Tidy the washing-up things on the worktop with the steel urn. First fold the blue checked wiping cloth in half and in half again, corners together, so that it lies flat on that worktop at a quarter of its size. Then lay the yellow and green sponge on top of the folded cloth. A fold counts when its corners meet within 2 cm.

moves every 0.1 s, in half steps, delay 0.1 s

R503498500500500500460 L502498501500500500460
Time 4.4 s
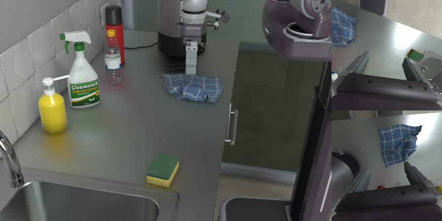C531 R530621614499600500491500400094e575511620 L524620519500600500490500400094e565507525

R511508491500500500460 L500506518500506500460
R523524475500500500460 L498520548500516500460
R535540462500500500486 L495534577500526500460
R542552454 L492544596500532500460
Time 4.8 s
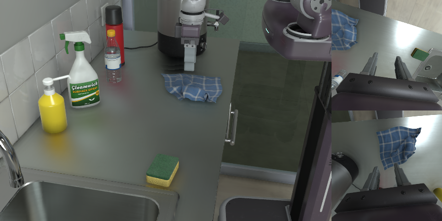C531 R533624611500600500490500400040e575511619 L523624526501600499482500402033e563508528

R545562449 L490552604502536501489
R547568448500502500500 L492558606502538501500
R545572449 L492562603502540501500
R543576452 L491566600502540501500
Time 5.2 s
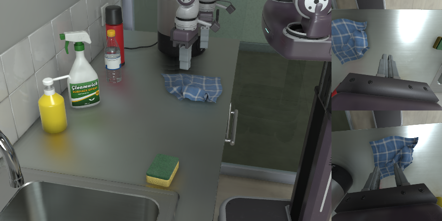C531 R542638600500600501490501401040e572517611 L520635547501600499457499410004e555516540

R537580456 L492572596502538501500
R534586463497500500500 L493580591503536500500
R527586471 L494586579504532501500
R520580480 L495590561503528503500
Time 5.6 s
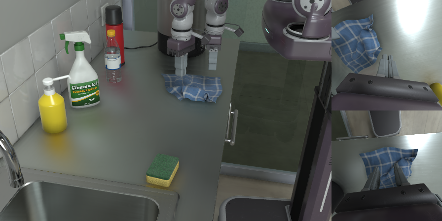C531 R549656591500600501489501401040e566529601 L518651567501600499435500424004e548529554

R512566486 L499582541502520501500
R506552492 L501568524
R504534495 L502544510
hold
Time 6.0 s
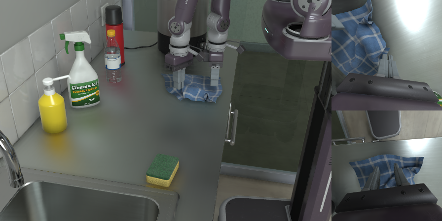C531 R551670589500600500489500401040e562542595 L517668574501600499426500432004e543545563

R503500500
R503498500500502500500
R502498501
hold
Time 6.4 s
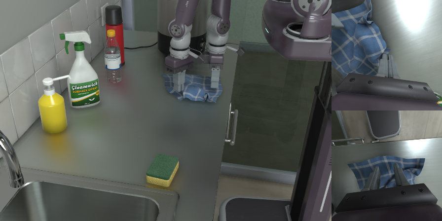C531 R551670589500600500489500401040e561544595 L518669574500600500426500432004e542547563

hold
hold
hold
R504498498
L503498500
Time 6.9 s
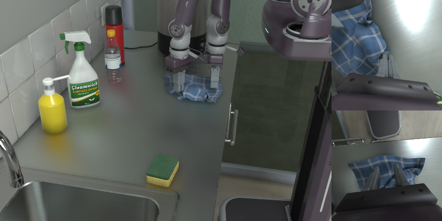C531 R551670589500600500489500401040e561544595 L517669574500600500426500432004e542547563

R503498500
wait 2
R502500501 L503500500
R506510502 L500512500
R512520502500498500500 L500524500
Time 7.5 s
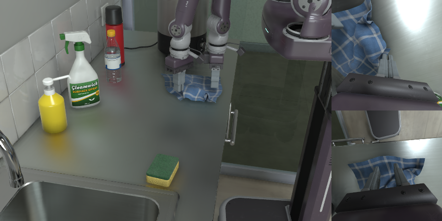C531 R551670589500600500489500401040e561544595 L518669574500600500426500432004e542547563

R512524502 L500528500
R507520501 L501526498
R504516501 L500520500
R503512500 L503514500
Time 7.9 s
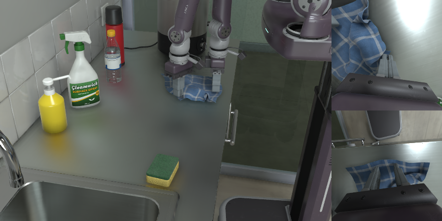C531 R553675589500600500489500401040e561549594 L517675574500600500426500432004e541552564

R502506501 L502506501
R502502501 L503504500
hold
hold
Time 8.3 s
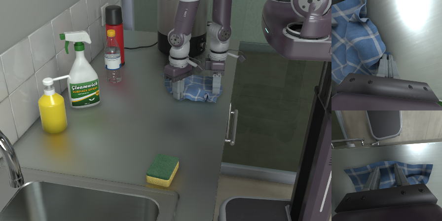C531 R553677589500600500490500401040e561551594 L517677574500600500426500432004e540554564

L500498500
R503500500
R503502500 L502500501
R503502500 L503502500
R503504500 L503504500
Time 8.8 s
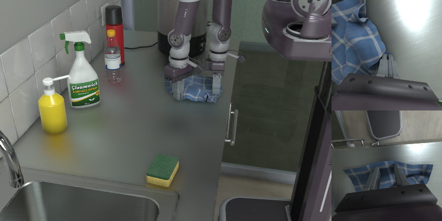C531 R553677589500600500490500401040e561551594 L517677574500600500426500432004e540555564

hold
hold
L500504497500502500500
R502502501 L489504491500506500500
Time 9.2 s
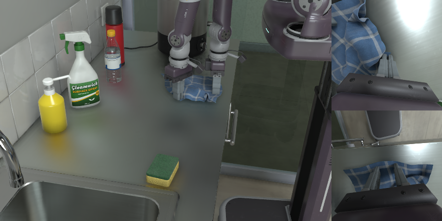C531 R553677589500600500489500401039e561551594 L517677574500600500426500432004e540555564

L476502485500510500500
L466502482500516500500
L459502481500520503500
L455502485500520503500
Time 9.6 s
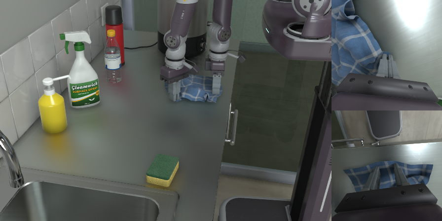C531 R553677589500600500490500401040e562551594 L513677572500600500422500438004e538556561

R503504500 L454502490499520502500
L453502494500520500500
R502502501 L452502498500520500500
L460502500500516503500
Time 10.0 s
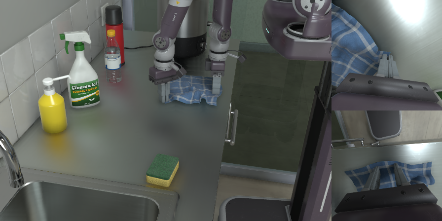C531 R553677589500600500490500401040e562551595 L503677570500600500413500450004e535560558

L472502502500512503500
R503502500 L485502503500508500500
hold
hold
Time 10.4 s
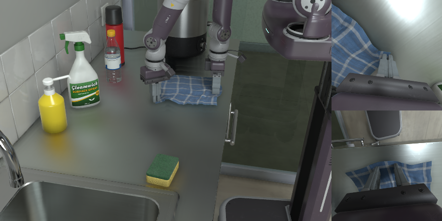C531 R553677589500600500490500401040e562551595 L496677570500600500409500458004e534563557

hold
Re478500486 L503488503499492502500
Re478500486 L506478508500482503536
Re481500489 L512470520502470501500
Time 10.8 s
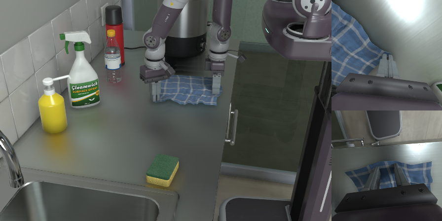C531 R553677589500600500490500401040e562551594 L496676570500600500411500455004e534562557

Re482502490 L515470531500458500500
Re482502490 L521474544500448500500
Re482502490 L524480552500444500500
Re482502490 L524486555500442500500
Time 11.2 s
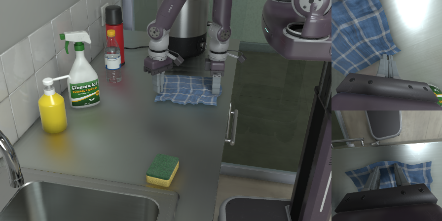C531 R553677589500600500490500401040e561551594 L499671578499600500430499428019e537557561

Re482502490 L523494553501440498500
Re482502490 L520500548501442498500
Re482502490 L516504540501446498500
Re482502490 L511508533502452501500
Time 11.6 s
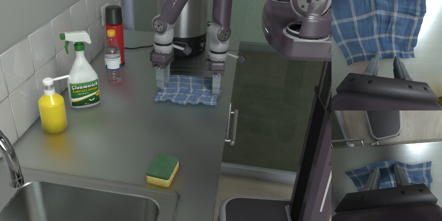C531 R553677589500600500490500401040e561551594 L504670589499600500466499406040e540556568

Re482502490 L506506521502468501500
Re482502490
Re482502490 L503498500500498500500
Re482502490 L501498498
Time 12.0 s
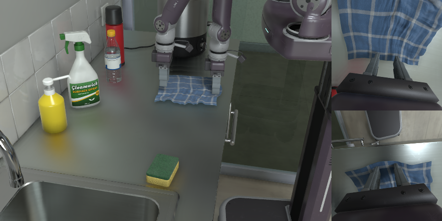C531 R553677589500600500490500401040e561551594 L505671592499600500485500401040e541558571

Re482502490
Re482502490
Re482502490
Re482502490
Re482502490
Re482502490
Re482502490
Re482502490
Re482502490
Re482502490
Re482502490
Re482502490
Re482502490
Re482502490
Re484502491
Re486502491
Re486502491
Re486502491
Re486502491
Re486502491
Re486502491
Re486502491
Re486502491
Re486502491
Re486500491
R504500501
Re486500491 L503496500
Re486500491
Re488500492
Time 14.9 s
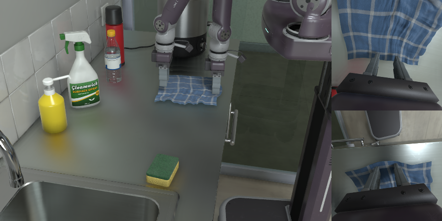C531 R553677589500600500489500401040e561551594 L504671592499600500485500401040e541558571

Re490500494
Re490500494
Re490500494
Re490500494
Re490500494
Re490500494
Re490500494
Re490500494
Re490500494
Re490500494
Re490500494
Re490500494
Re490500494
Re490500494
Re490500494
Re490500494
R503498500
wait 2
R500500500 L504502501500498497500
